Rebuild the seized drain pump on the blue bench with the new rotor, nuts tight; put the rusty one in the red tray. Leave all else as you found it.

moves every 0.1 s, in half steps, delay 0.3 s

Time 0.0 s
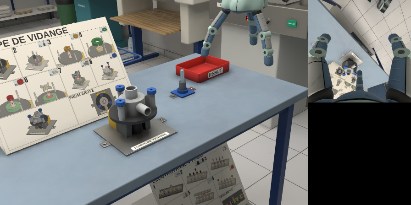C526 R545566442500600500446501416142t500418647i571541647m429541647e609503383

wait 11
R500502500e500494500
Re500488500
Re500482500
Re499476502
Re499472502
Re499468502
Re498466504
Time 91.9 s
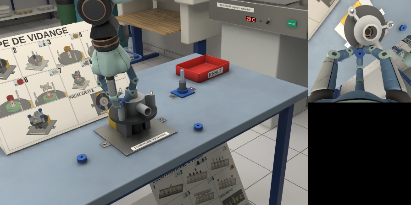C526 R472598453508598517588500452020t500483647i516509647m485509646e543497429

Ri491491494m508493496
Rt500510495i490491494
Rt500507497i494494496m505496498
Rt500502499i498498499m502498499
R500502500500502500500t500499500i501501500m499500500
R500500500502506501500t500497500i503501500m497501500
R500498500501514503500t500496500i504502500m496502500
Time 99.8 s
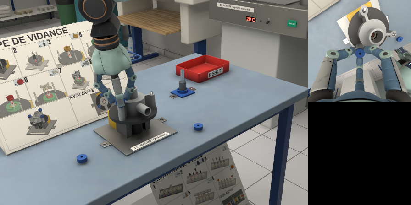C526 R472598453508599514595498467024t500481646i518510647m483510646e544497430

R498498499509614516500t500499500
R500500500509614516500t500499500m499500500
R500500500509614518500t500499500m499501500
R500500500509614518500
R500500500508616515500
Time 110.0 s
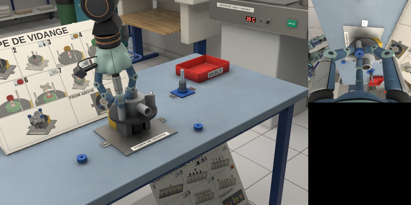C526 R472598453506599512480489597029t500478647i520511646m481511647e545496430

R500500500493412492500t500504498i495497498m507496497
R499500502492394489500t500507496i491494495m513494494
R499500502492394489500t500509496i489493494m514493494
R500500500492392489500i490494495m513494494
R500498500494392490500i491495495
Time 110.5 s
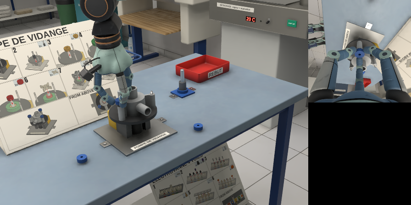C526 R472598453506599511446494584022t500482647i516510647m483509647e545497431

R500498500494390490500t500509496
R500500500494390490500m512495495
R499500502492392489500
R499498502492392489500
R500498500494392490500
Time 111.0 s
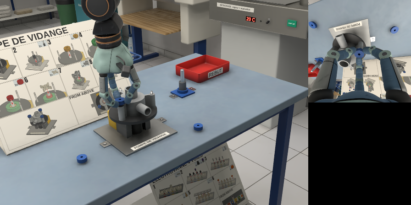C526 R472598453505599510400505499020t500482647i515508646m484508647e545496431

R500498500495392493500
R498500499493390492500
R498500499494390490500
R500498500496392491500
R500500500495390493500
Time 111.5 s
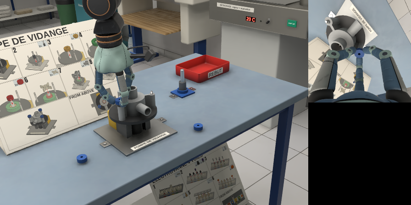C526 R472598453504600509449510415020t500482647i516508646m485508646e546496431

R500498500495392493500
R500498500497392492500
R500496500497390492500
R500496500497398492500
R500496500498438495500i489496495m509493495
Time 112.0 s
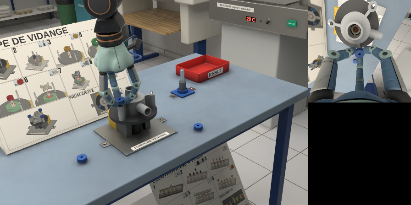C526 R472598453504600507547505412020t500482647i517508646m485509646e546496432

R500498500499476497500
Rt500507496i491496496m508494495
Rt500506497i493497497m507495496
R500498500499504502500
R499486497499512502500
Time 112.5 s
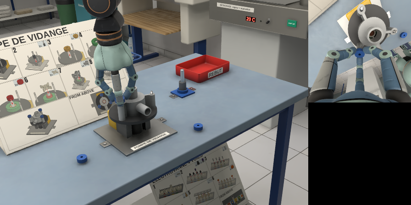C526 R472597453504600508593499462020t500483646i516509646m484509647e546496431

R499472488499522502500
R497468462498536504500
R493476435500550504500
R492492412498556504500
R491510401497558505500t500507497i492496497m510494496
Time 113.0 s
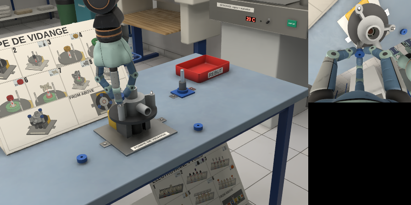C526 R472594452504600507589500454020t500483646i516509646m484509647e547494431

R491542409497558505500t500508497i491495496m511494495
R493576428498558504500t500508496i490495495
R493598453496558503500
R496604473495558504500m511493494
R499590488495558504500
